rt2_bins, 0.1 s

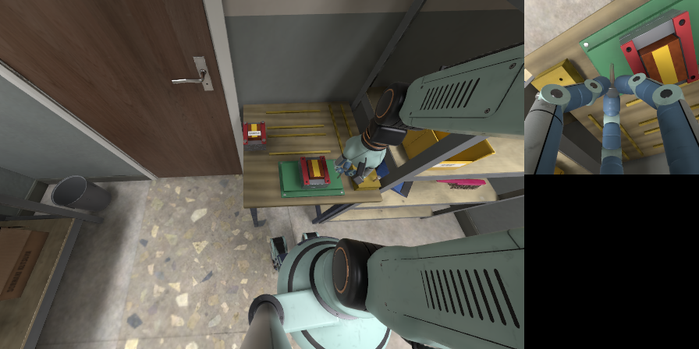R 237 -85 1011, 1 -1 -100, 89 45 0, 6, tips 0 -10 146, 10 6 146, -10 6 146. Base. Camera 33 202 1492, 42 -6 -91, -13 -99 0

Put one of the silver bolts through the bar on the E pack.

0 128 133 127 128 128 128 230 128 128 128 128 128 128 128 128 128 128 128 128
